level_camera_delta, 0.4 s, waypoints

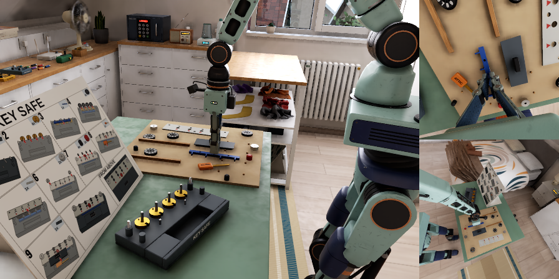R 36 436 956, 0 100 0, 21 -1 98, 5. Base. Camera 476, 2 40 92, 100 -5 0

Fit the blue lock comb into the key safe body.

R496427484500507500495
